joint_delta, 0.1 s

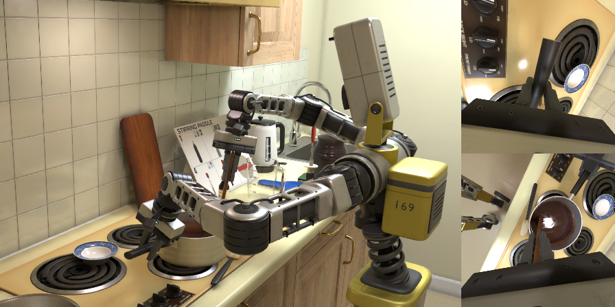R joints 108 -5 -84 74 -72 85 -55, 397 148 241, 2 24 -97, 70 69 18, 9. L joints 67 80 -68 109 -108 71 122, 465 402 92, 41 4 -91, 91 2 41, 23. Torso joints 465. Base. Camera -375 1341 673, 52 -81 -25, -83 -55 4

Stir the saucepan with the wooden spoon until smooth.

R496483502483495485500491 L500500500500499499503494 B500500500
